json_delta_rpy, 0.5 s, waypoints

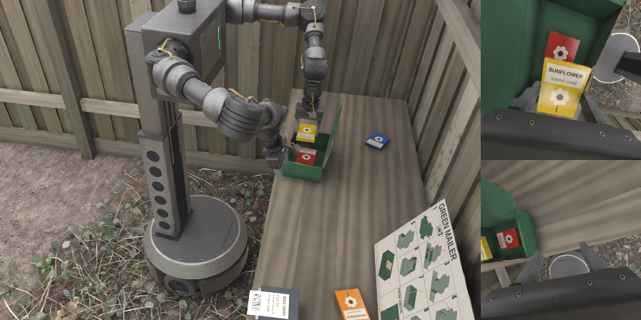R 467 -209 961, 26 20 -94, 0 -98 -21, 70. L 504 99 922, 0 0 -100, -100 -5 0, 74. Base. Camera 628 -1322 1948, -21 73 -65, 96 28 1

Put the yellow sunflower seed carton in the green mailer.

{"right": {"position": {"x": 0.3, "y": 0.6, "z": -0.5}}, "left": {"position": {"x": 0.7, "y": -16.5, "z": 0.0}, "rotation": {"roll": 0.0, "pitch": 0.0, "yaw": -3.9}, "grip": 0.65}, "base": {"forward": -0.3, "left": 0.0, "turn_left": 0.0}}
